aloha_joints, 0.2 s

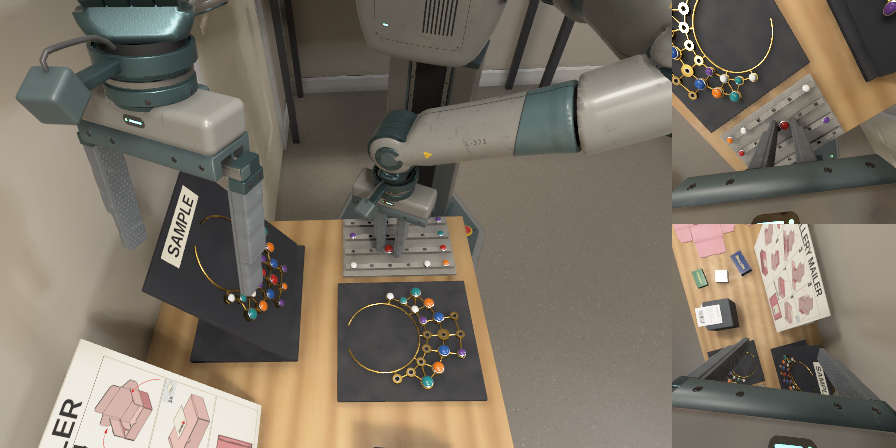R joints 102 0 -67 42 71 -103 38, 809 -31 352, 25 0 -97, 0 -100 0, 128. L joints 102 23 -119 117 89 -63 88, 503 83 21, 0 0 -100, -5 -100 0, 24. Torso joints 709. Base. Camera 961 211 697, -55 -28 -79, -40 91 -5
[1.776, 0.408, -2.085, 2.037, 1.549, -1.103, 1.534, 0.19, 1.786, 0.008, -1.170, 0.727, 1.238, -1.803, 0.670, 1.00, 0.709, 0.000, 0.000, 0.000]

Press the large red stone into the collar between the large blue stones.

[1.774, 0.407, -2.084, 2.033, 1.550, -1.103, 1.522, 0.00, 1.786, 0.007, -1.170, 0.726, 1.238, -1.803, 0.670, 1.00, 0.709, 0.000, 0.000, 0.000]
